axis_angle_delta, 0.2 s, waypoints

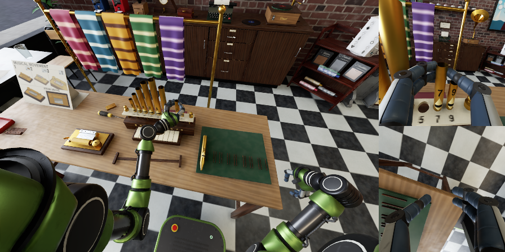R 392 -407 71, 5 -8 -100, -90 -43 -1, 39, tips 0 -29 145, 12 28 146, -12 27 146. L 663 199 229, 100 -2 -1, -2 -100 0, 15, tips 0 16 144, 12 -16 146, -12 -16 146. Base. Head 11 52. Camera 106 15 770, 61 12 -79, 20 -98 0

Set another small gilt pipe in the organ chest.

right position: 0.0 0.0 0.0; rotation: -0.33 -0.07 0.94 0.6; gripper: 3.9; thumb: 0.0 0.0 0.0; index: 0.0 0.0 0.0; middle: 0.0 0.0 0.0
left position: 0.0 0.0 -0.1; rotation: 0.22 -0.40 -0.89 0.7; gripper: 0.1; thumb: 0.0 -1.3 -0.5; index: 0.0 1.2 -0.5; middle: 0.0 1.3 -0.5
base: 0.0 0.0 0.0
head: -0.2 0.1
